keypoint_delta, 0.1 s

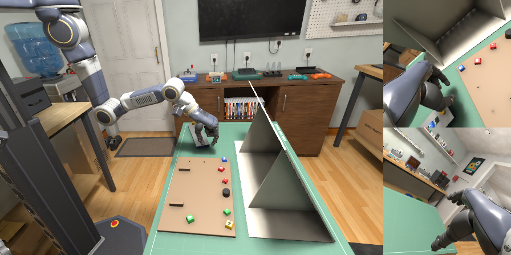R -226 221 104, 56 77 -32, 67 -64 -38, 96, tips 15 -12 123, 21 106 124, 4 106 125, -13 107 122, -28 104 102. L 33 410 602, -1 100 1, -99 -1 11, 12, tips 15 -28 124, 15 -66 126, 6 -43 74, -10 -40 66, -21 -39 60. Base. Camera 471, -4 49 87, 100 7 0

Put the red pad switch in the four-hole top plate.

R500500500t500500500i500500500m500500500r500500500 L515501442498499506505499492t500500500i500500501m500500500r500501500l501500499 B500500500
